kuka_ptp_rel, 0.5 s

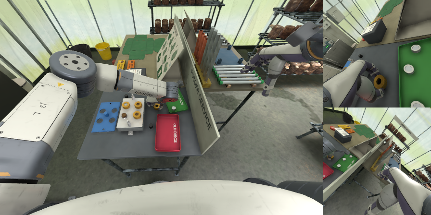R joints 98 89 -63 132 -92 89 -137, 398 -345 311, 0 0 -100, 100 0 0, 96, tips 15 -12 123, 21 106 124, 4 106 125, -13 107 122, -28 104 102. L joints 93 -1 -119 83 67 -85 133, 556 -21 18, 0 0 -100, -74 -67 0, 34, tips 15 -21 124, 23 -71 125, 6 -69 125, -10 -43 56, -22 -42 51. Torso joints 632. Base. Head -6 52. Camera 125 -8 556, 61 -6 -79, -10 -99 0

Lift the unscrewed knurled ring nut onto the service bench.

R: PTP_REL {A1 -0.03, A2 -0.04, A3 -0.03, A4 -0.05, A5 -0.04, A6 -0.02, A7 -0.02}
L: PTP_REL {A1 -0.16, A2 -0.07, A3 -0.04, A4 -0.23, A5 -0.08, A6 0.08, A7 -0.07}
L: GRIP(38.6)
L: SET_thumb({thumb_x -0.8, thumb_y 22.6, thumb_z 5.2})
L: SET_index({index_x 1.6, index_y -15.6, index_z 3.0})
L: SET_middle({middle_x 0.1, middle_y -11.5, middle_z 2.7})
